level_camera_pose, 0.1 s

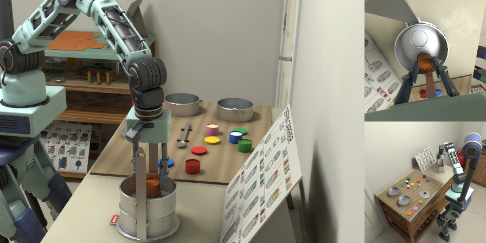R -66 592 1145, 2 99 15, -99 0 13, 43. Base. Camera 1552, 1 36 93, 100 -2 0
R484648536502599515401500513043 B500500500

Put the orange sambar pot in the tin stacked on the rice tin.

R483650536502599515401500513037
